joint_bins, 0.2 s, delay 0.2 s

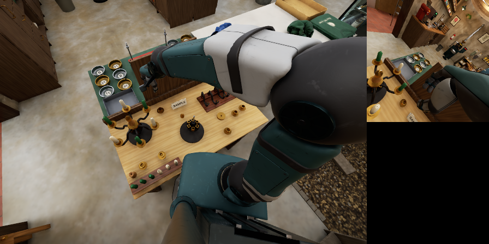R joints -49 7 118 18 0, 379 390 393, 0 1 -100, 66 75 1, 29, tips 15 24 125, 24 67 125, 7 69 125. Torso joints 735. Base. Camera 1 184 886, 43 8 -90, 17 -98 0

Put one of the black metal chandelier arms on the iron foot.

148 124 138 122 128 36 128 129 128 128 128 128 128 127 128 128 128 128 128
